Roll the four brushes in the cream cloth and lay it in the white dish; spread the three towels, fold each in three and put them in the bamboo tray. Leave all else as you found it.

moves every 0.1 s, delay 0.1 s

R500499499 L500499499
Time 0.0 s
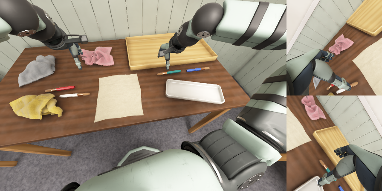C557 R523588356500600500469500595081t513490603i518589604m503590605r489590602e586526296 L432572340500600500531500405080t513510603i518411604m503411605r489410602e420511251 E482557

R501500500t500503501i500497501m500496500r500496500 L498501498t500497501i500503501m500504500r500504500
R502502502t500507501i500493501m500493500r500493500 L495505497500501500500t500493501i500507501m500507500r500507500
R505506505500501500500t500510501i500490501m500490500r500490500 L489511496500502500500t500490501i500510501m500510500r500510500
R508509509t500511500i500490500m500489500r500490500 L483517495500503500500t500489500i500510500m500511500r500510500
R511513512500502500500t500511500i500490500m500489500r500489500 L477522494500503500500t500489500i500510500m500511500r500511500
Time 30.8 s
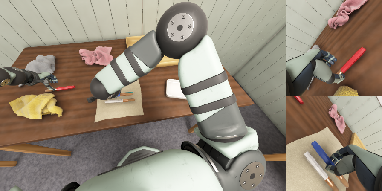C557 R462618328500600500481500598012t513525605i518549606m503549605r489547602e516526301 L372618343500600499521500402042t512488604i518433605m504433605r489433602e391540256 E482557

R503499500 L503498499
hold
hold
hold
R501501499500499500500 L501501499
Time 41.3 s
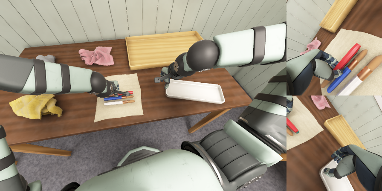C557 R524600332501600491485509598037t513515605i517564606m503564605r490564603e584522293 L461622332500600500510500401012t513476605i518450606m504450605r490451602e430524273 E482557

L499502499
L499502499
hold
hold
L500499499t501485496i499508497m500504499r500501500
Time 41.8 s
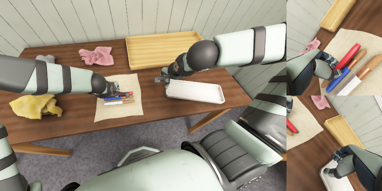C557 R524600332501600491485509598037t513515605i517564606m503564605r490564603e584522293 L461623332500600500510500400012t513476605i518450606m504450605r490451602e430524274 E482557

hold
hold
L499500499
hold
hold
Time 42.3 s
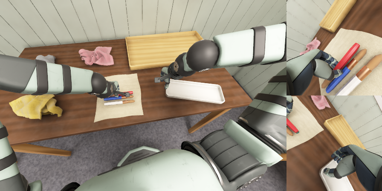C557 R524600332501600491485509598037t513515605i517564606m503564605r490564603e584522293 L461623332500600500510500400012t513475605i517450606m503450606r489450602e430524274 E482557

L499499499t500489497i500506498m500503498
Lt500497499i500502499m500501499r500501500
L500498499t500501500i500499500m500499500r500499500
L500498499
L500497499t500501500i500499500m500499500r500498500
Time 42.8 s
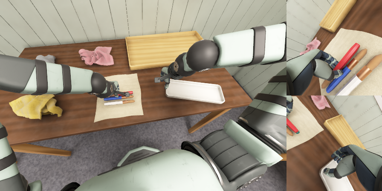C557 R524600332501600491485509598037t513515605i517564606m503564605r490564603e584522293 L461622332500600500510500401015t513477605i517448606m503449605r489450602e430524274 E482557

L499496499i500499500m500499500r500498500
L499494499t500503500i500497500m500497500r500496500
L499491499t500504500i500494500m500493500r500493500
L500486499t500503500m500494500
L500482499t500500499
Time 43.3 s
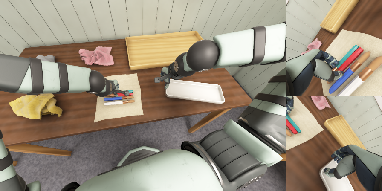C557 R524600332501600491485509598037t513515605i517564606m503564605r490564603e584522293 L461619332500600500510500401023t513480605i517444606m503444605r489444602e430523273 E482557

L500480499t500499500
L500481499t500499500
L499488499
L499495499
hold
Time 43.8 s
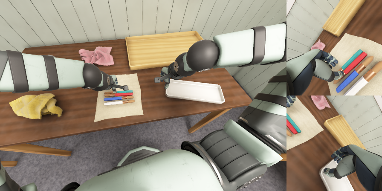C557 R524600332501600491485509598037t513515605i517564606m503564605r490564603e584522293 L461611332500600500510500401025t513480605i517442606m503442605r489442602e429518268 E482557

hold
B498504497
B493514488
B485528476
B479541465
B476547460
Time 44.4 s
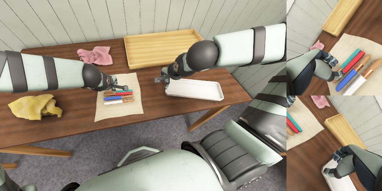C557 R523601331500600491485509598037t513515605i517564606m503564605r490564603e583522291 L460612331500600500510500401025t513480605i517442606m503442605r489442602e427518266 E482557

B477546462
B481539468
B488525478
B495510490
hold
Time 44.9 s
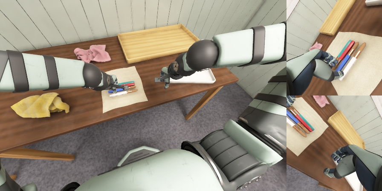C557 R524600333501600492485508599037t513515605i517564606m503564605r490564603e585522295 L461611333500600500510500401025t513480605i517442606m503442605r489442602e430519270 E482557

hold
hold
hold
hold
hold
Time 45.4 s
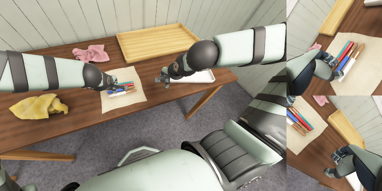C557 R524600332501600491485509598037t513515605i517564606m503564605r490564603e584522293 L461611332500600500510500401025t513480605i517442606m503442605r489442602e429518268 E482557

hold
hold
hold
hold
E510499
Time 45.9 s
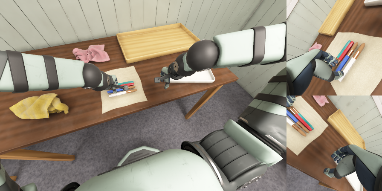C557 R524600332501600491485509598037t513515605i517564606m503564605r490564603e584522293 L461611332500600500510500401025t513480605i517442606m503442605r489442602e429518268 E482557

E532496
E557494
E569492
E559494
hold
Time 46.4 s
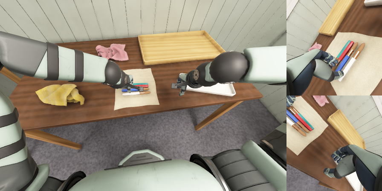C556 R545601324499600491507509599037t513515605i517564606m503564605r490564603e595523272 L484612338500600500488500401025t513480605i517442606m503442605r489442602e438519282 E495556

hold
hold
hold
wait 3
R495501499500499500500t500502500i500498500r500498500 L496499498t500503500i500497500m500497500r500497500
R490504500501498500500t500507499i500496499m500499500 L491498496
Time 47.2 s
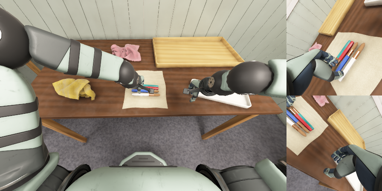C555 R553601319498600492515509598037t513515605i517564606m503564605r490564603e599523263 L493612338500600500479500402025t513480605i517442606m503442605r489442602e443519287 E500555

R481509500502497500500t500502500i500498500 L484497492r500497500
R473513501502495499500t500503500i500498500 L479496488
R466516502502493499500t500498500i501500500m500498500 L476496485
R462519502503492500500t500499500 L477498483500499500500
R461520502503493500500 L480503480500496500500
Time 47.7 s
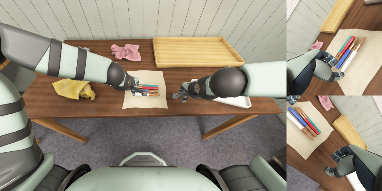C555 R542606320500600494508506599031t513519604i517561605m503563605r490563603e590520272 L485611334500600500479500402031t513482605i517439606m503439606r489438602e436517283 E500555

R462520502503493500500 L485508479500493500500
R464518501503493500500e465506528 L490513479500492500500
R470515501503494500500 L493515480499493500500
R479511500502495500500i499500500 L497513484499495500500
R487506500 L499509490500496500500
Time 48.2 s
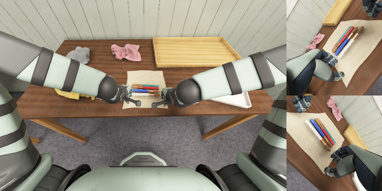C555 R524616321501600499496501600031t513518604i518562605m503561605r490563603e571521286 L478616324500600500490500401031t513482605i517439606m503439606r489438602e436515281 E500555

R494503500 L500504494
hold
hold
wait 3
R501499499 L501500500
hold
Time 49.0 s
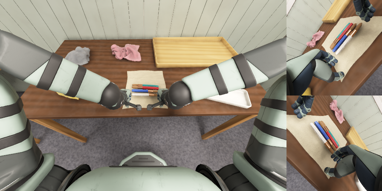C555 R520618322500600500493500600031t513518604i517562605m503561605r490563603e567522288 L478618321500600500493500400031t513482605i517439606m503439606r489438602e439515282 E500555

L501500499
hold
hold
R500501499t500501500i500499500m500499500r500497500 L500501499t500497500i500503500m500502500r500502500
R500504500t500504500i500496500m500496500r500495500 L500504500t500495499i500503499r500503500
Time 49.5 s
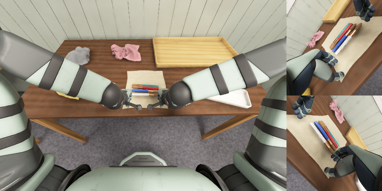C555 R521618322500600500493500600031t513518604i517562605m503561605r490562603e567522288 L478618321500600500493500400031t513482605i517439606m503439606r489438602e439515282 E500555

R500509502i500498500m500499500 L501508501t500491498i500506499m500503499
R499513504t500501500m500499500r500498500 L501512501500499500500t500499500i500502500m500501500
R499515505500501500500 L501514502t500502501i500499501
R499514505t500505499i500497500m500498500 L501513501i500498500
R499511503t500501500i500499500m500499500 L500510501500499500500
